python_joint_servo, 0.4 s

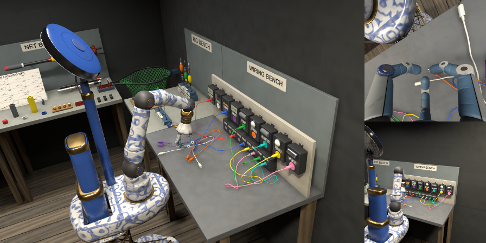R joints -21 17 3 107 1 75 -8, 370 146 925, -30 -9 -95, 80 51 -31, 20, tips 0 -18 133, 16 9 133, -16 9 133. Torso joints 439. Base. Camera -93 -1289 1930, 28 83 -49, 92 -37 -10
arm.servo_j([-0.361, 0.290, 0.061, 1.864, 0.024, 1.308, -0.146])
arm.gripper.move(0.020)
arm.move_thumb(0.000, -0.018, 0.133)
arm.move_index(0.016, 0.009, 0.133)
arm.move_middle(-0.016, 0.009, 0.133)
torso.move(0.439)
base.move(0.000, 0.000, 0.000)

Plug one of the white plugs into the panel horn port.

arm.servo_j([-0.492, 0.400, 0.085, 1.836, 0.253, 1.318, 0.379])
arm.move_index(0.016, 0.010, 0.133)
